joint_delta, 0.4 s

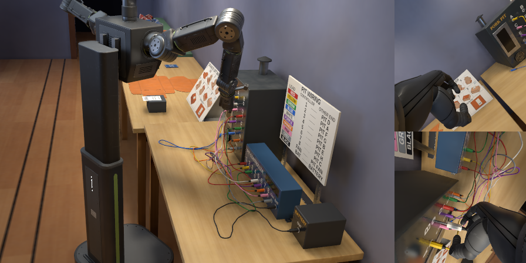R joints -22 123 -32 133 -63 -14 -27, 387 -319 308, 82 53 -23, -22 -9 -97, 14, tips 14 21 90, 14 59 92, 5 36 62, -9 34 56, -18 33 50. L joints 25 107 -53 135 22 -6 63, 401 298 354, 29 -17 -94, -82 47 -34, 13, tips 14 -22 90, 14 -58 92, 5 -37 62, -8 -34 55, -18 -33 50. Torso joints 931. Base. Camera -1005 -1518 994, 64 65 -42, 73 -68 5

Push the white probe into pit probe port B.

R501503495506501494497500t500501500i499500500m500501499r500500500l500500499 L500500500500500500500501t500500500i500500500m500500500r500500500l500500500 B500500500
